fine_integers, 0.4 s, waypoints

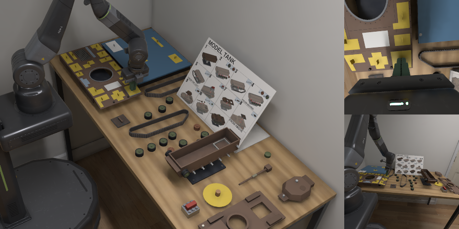R 454 -131 874, 0 20 -98, 100 -2 0, 1. Base. Camera -302 -1422 2102, 44 58 -68, 82 -56 5
45372,-13059,87436,-21311,-20961,-2202,102,0,0,0

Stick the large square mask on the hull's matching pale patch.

45372,-12943,86824,-21312,-20962,-2205,0,18,-2,-2
